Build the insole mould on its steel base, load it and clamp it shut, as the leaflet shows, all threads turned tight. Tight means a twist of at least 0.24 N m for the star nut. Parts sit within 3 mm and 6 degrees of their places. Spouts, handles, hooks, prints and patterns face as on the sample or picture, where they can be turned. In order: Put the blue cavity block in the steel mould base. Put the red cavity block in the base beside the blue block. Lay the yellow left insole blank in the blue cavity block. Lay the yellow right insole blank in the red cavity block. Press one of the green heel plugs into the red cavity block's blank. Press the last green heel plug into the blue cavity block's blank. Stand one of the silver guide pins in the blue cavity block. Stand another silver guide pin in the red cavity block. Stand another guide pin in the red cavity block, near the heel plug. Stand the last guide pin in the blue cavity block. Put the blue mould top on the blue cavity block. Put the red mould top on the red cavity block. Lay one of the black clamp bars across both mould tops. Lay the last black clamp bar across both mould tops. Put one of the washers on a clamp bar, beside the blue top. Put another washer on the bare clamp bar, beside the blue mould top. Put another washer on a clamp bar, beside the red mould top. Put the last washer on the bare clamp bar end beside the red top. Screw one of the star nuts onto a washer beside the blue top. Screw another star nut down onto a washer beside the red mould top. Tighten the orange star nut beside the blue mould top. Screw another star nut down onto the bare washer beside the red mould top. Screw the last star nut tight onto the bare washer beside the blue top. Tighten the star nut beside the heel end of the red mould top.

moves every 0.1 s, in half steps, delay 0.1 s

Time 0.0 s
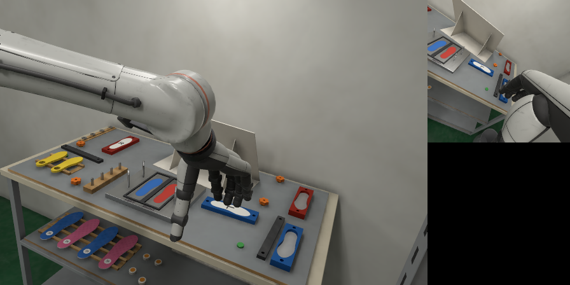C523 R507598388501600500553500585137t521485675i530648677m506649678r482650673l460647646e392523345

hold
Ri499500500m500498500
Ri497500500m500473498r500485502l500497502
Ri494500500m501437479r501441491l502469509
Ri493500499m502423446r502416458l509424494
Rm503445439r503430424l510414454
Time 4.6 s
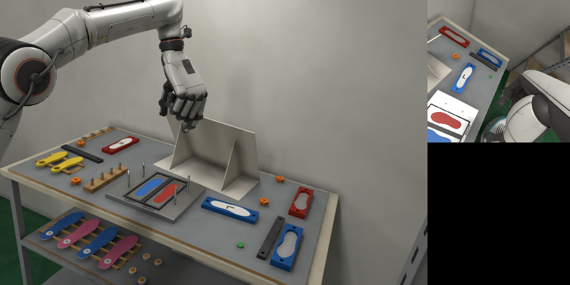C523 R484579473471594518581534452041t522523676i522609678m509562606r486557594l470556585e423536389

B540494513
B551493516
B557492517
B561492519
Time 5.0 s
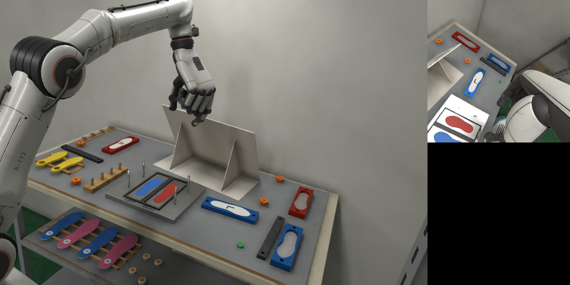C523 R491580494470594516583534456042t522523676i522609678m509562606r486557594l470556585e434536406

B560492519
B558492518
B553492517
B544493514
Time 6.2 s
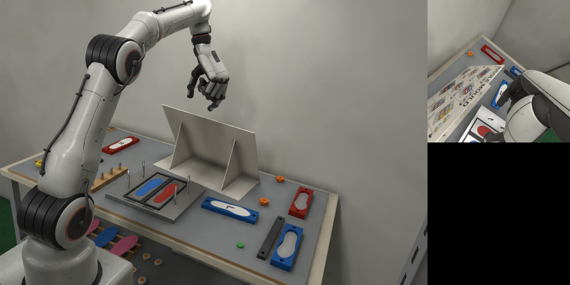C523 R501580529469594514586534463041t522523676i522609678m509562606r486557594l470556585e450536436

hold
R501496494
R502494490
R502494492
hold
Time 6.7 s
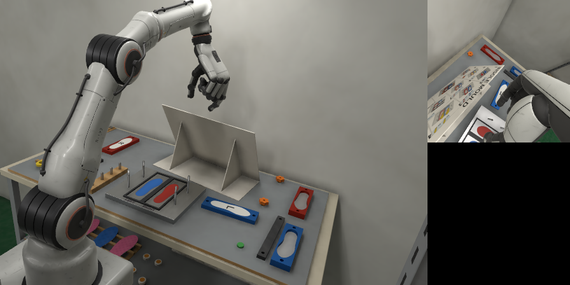C523 R501579528469594514586534462041t522523676i522609678m509562606r486557594l470556585e450536436

R500498498
hold
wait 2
R499496496
R499496494
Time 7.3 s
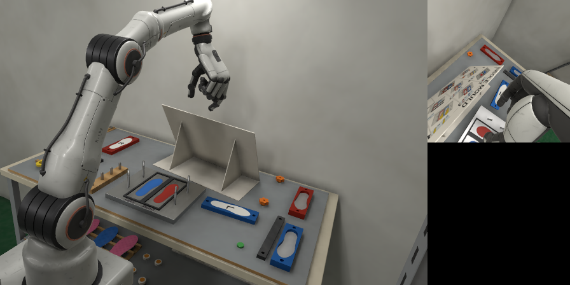C523 R501579527469594514586534462041t522523676i522609678m509562606r486557594l470556585e450536436

hold
hold
hold
R517512479
R538528462500498498500
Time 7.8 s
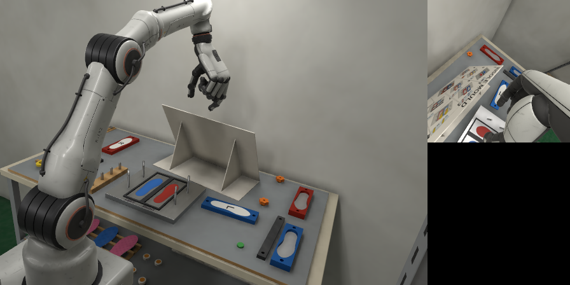C523 R501579527469594514586534463042t522523676i522609678m509562606r486557594l470556585e450535434

R556540445501500496500
R565546435499500494500
R568550430496500491500
R568552430496502491500
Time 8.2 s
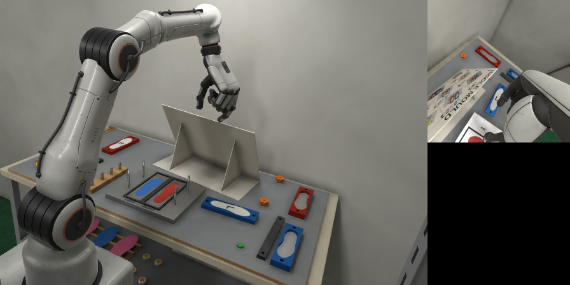C523 R514589515471595513587531463041t522523676i522609678m509562606r486557594l470556585e450531425

R567552432496502489500
R567552432496502489500
R570552430495500488500
R567552432495500488500
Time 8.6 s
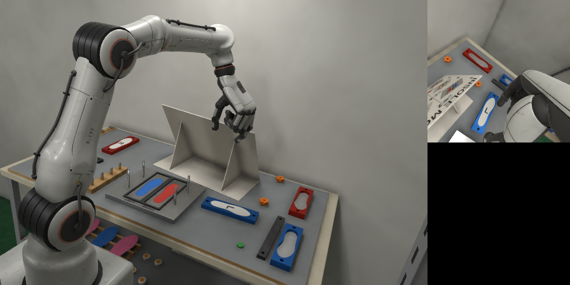C523 R531602498478597510589524462041t522523676i522609678m509562606r486557594l470556585e450529418

R567550432496502489500
R567550432496502489500
R567552432496502489500
R568554430495500488500
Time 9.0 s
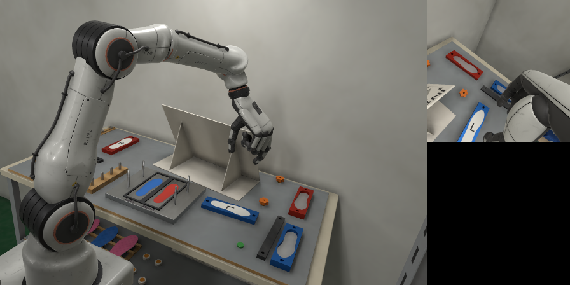C523 R544612485484598508590518461041t522523676i522609678m509562606r486557594l470556585e452528415

R567552432495500488500
R569552432496502489500
R567552434496502489500
R565554433496502489500
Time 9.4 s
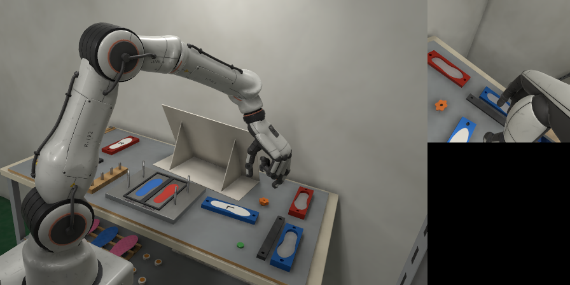C523 R559624471490599505591511460041t522523676i522609678m509562606r486557594l470556585e457529413

R565556433495500488500
R567558436495500488500
R562562439496502489500
R556566443498502491500
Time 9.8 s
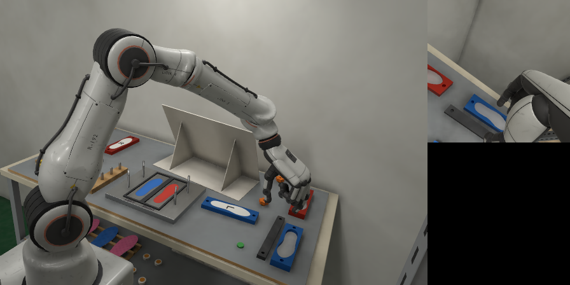C523 R574637456496600502591504460041t522523676i522609678m509562606r486557594l470556585e464532413

R538564462497500493500
R519554480
R506532493
hold
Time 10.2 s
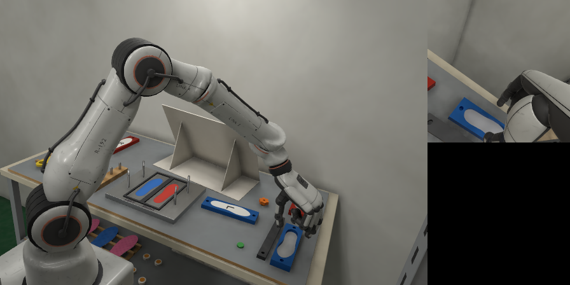C523 R581650449499600501591502460041t522523676i522609678m509562606r486557594l470556585e470535415

hold
hold
hold
hold
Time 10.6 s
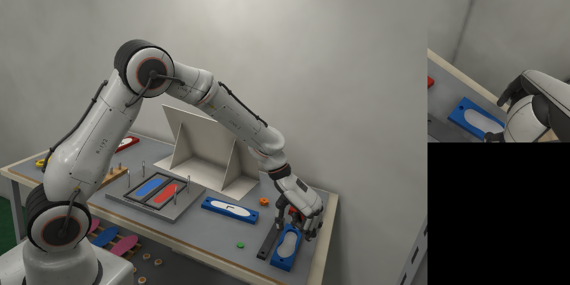C523 R581650449500600500591500460041t522523676i522609678m509562606r486557594l470556585e470535415

hold
R498498501
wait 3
R497500497
R495504495
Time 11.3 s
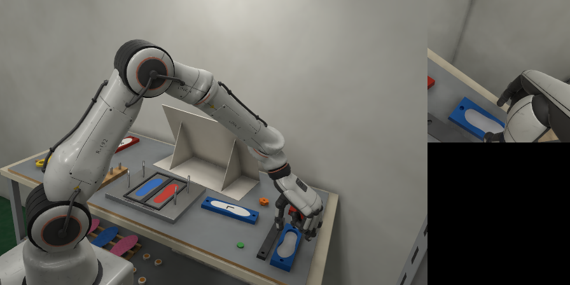C523 R581651449500600500591500460041t522523676i522609678m509562606r486557594l470556585e470535415

R493506494
R493508494499502498500
R493508494
R493508496
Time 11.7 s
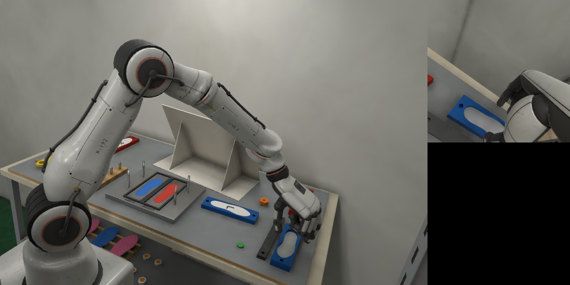C523 R580653448501600500591499459041t522523676i522609678m509562606r486557594l470556585e470535415

R495508497
R496508499
R498510500
R498510500
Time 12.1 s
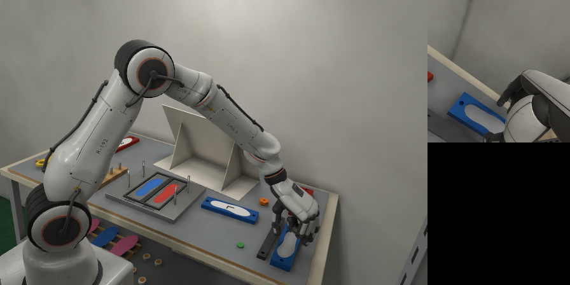C523 R579655448501600500591499459041t522523676i522609678m509562606r486557594l470556585e471535415

R499510498
R499508498
R499508498
R498508500
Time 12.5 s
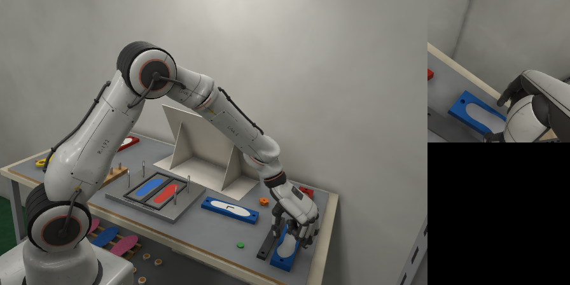C523 R579657448501600499591499459041t522523676i522609678m509562606r486557594l470556585e472536416

R498506500
R498502500
hold
hold
R502498499
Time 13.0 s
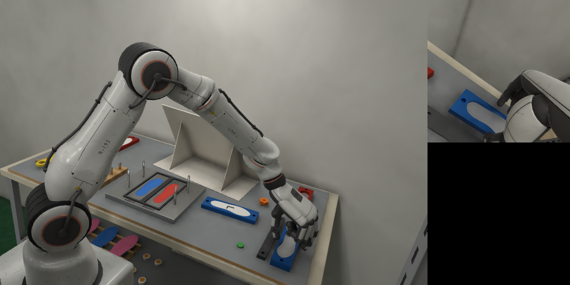C523 R579658448501600500591499459041t522523676i522609678m509562606r486557594l470556585e472536416

R505498497
R505498495
R505498495
R500500498t500502500
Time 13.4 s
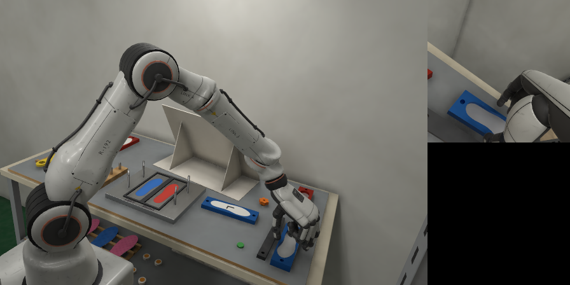C523 R581658447500600500591499459043t522521677i522609678m509562606r486557594l470556585e473536416

R496504501
R494506501t499503500
R498506500t500503500
R505502497
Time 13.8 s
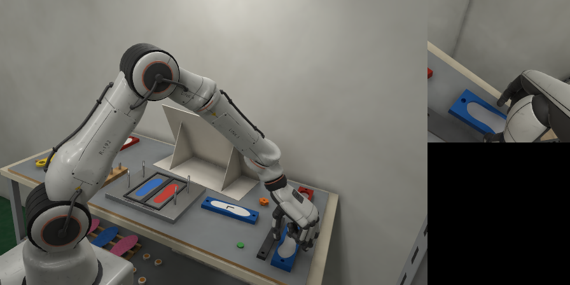C523 R580659448500600500591499459042t521522677i522609678m509562606r486557594l470556585e473537416

R512500493t500503500
R514500491
R517500490t500505500
R519500490
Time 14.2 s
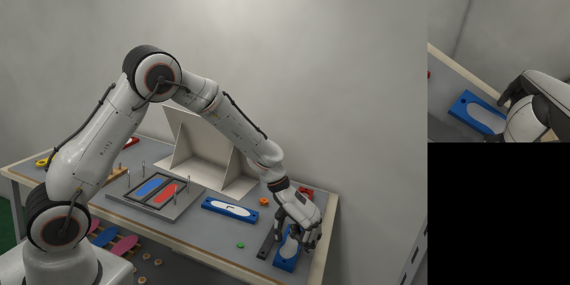C523 R583659447500600500591500459045t521519677i522609678m509562606r486557594l470556585e474537416

R517500490t500508500
R505500495t501510499
R496500501t501511499
R493500503t501510499
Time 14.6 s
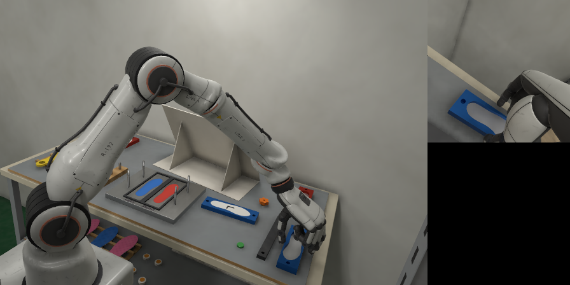C523 R584659446500600500591500459041t521523676i522609678m509562606r486557594l470556585e475538416

hold
hold
Rt501503500
Rt501502500
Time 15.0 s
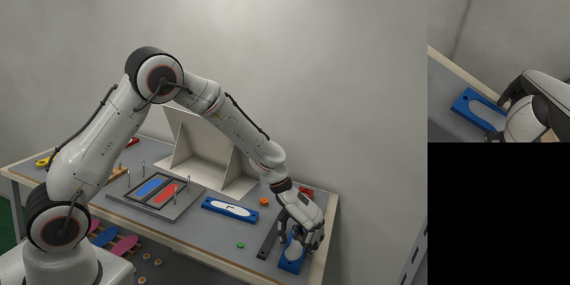C523 R584659446500600500591499459037t521527676i522609678m509562606r486557594l470556585e475538416

Rt501501500
Rt501500500
Rt500499500
Rt500498500
R498500500499500498500t500497500
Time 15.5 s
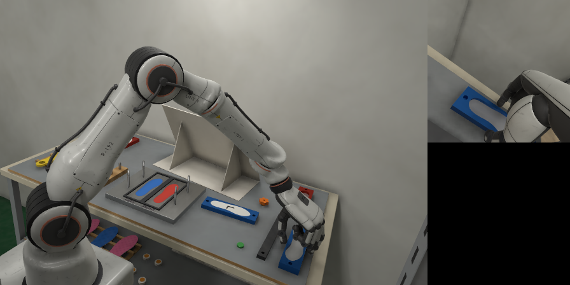C523 R584659446501600500591499459038t522527676i522609678m509562606r486557594l470556585e475538416

R496502501497500493500t499497500
R495504503497498493500
R496504501
hold
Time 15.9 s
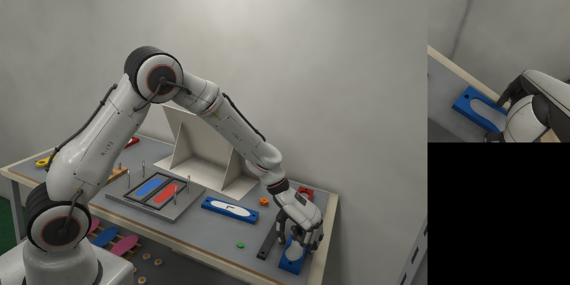C523 R584661446504600498591495460040t521524676i522609678m509562606r486557594l470556585e475538417

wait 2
Rt500505500i499496500
Rt500511500i499490500
Rt500504500i500497500r500500499l500500499
R498500500t501512498i502488498m500500497r500501497l500500497
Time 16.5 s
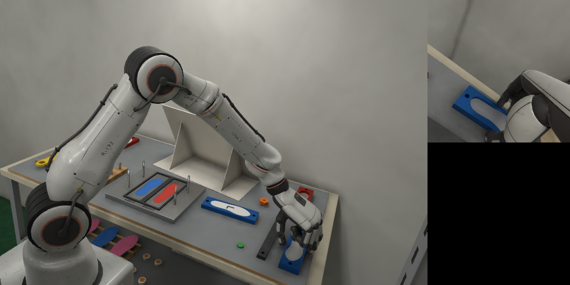C523 R584661446504600498591495460033t521529676i521605678m509562605r486557594l470556585e475538417

Rt502526494i503474494m500499495r500500496l500500496
Rt503537490i504463489r500500496
Rm500500495r500500496l501501496
Rt504538489i506462489m500500495r500500496
